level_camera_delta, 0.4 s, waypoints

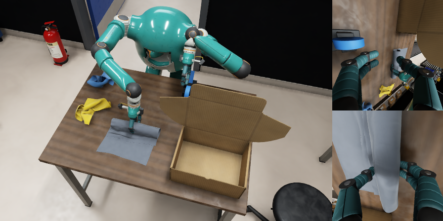R -154 1150 751, -5 98 -20, 24 21 95, 49, tips 0 -34 146, 12 32 147, -12 32 147. L 96 993 915, -15 78 -61, -20 -62 -76, 40, tips 0 29 146, 12 -28 147, -12 -28 147. Base. Camera 1184, 1 80 60, 100 -1 0

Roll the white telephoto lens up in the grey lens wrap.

R510499539515500496485t500518496i500487497m500486497 L500500500t500500500i500500500m500500500 B500500500
